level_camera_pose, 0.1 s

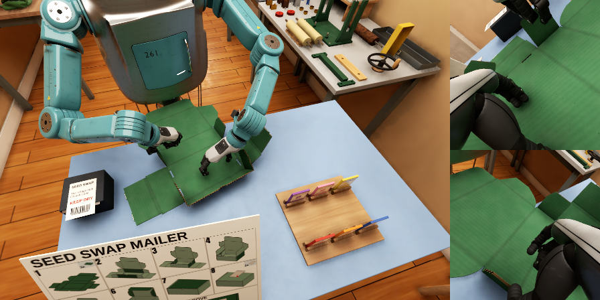R -207 600 425, -27 96 5, 79 20 57, 34, tips 16 14 110, 16 82 113, 6 44 74. L -29 651 389, -3 100 3, 87 1 49, 75, tips 16 -1 124, 21 -90 126, 5 -91 124. Base. Camera 667, 0 82 57, 100 0 0
R448650356473596505579520557034t500500500i500500500m500500500 L493663347497600503587501549075t500500500i500500500m500500500 B500500500

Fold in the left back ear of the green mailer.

R454651360477597509580513559030t497503499m500500501 L494666348497600505587500549073t500497501m500500501
